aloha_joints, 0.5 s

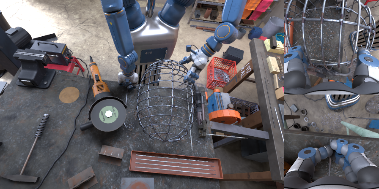R joints 4 43 -8 121 -48 19 -38, 398 -219 15, 0 0 -100, 26 96 0, 0, tips 0 -9 108, 15 7 111, -15 7 111. L joints -7 32 -3 106 21 38 -27, 483 48 195, 7 -52 -85, -96 20 -20, 115, tips 0 70 116, 15 -69 117, -15 -68 117. Torso joints 272. Camera 876 -309 739, -47 18 -86, 23 97 8
[-0.125, 0.563, -0.058, 1.855, 0.367, 0.669, -0.472, 1.00, 0.000, 0.070, 0.116, 0.015, -0.069, 0.117, -0.015, -0.068, 0.117, 0.067, 0.747, -0.145, 2.111, -0.839, 0.328, -0.671, 0.00, 0.000, -0.009, 0.108, 0.015, 0.007, 0.111, -0.015, 0.007, 0.111, 0.272]

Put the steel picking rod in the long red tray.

[-0.125, 0.563, -0.058, 1.855, 0.366, 0.669, -0.472, 1.00, 0.000, 0.070, 0.116, 0.016, -0.069, 0.117, -0.015, -0.068, 0.117, -0.151, 0.741, -0.369, 2.317, -0.940, 0.121, -0.490, 0.00, 0.000, -0.008, 0.107, 0.015, 0.004, 0.109, -0.015, 0.004, 0.109, 0.272]
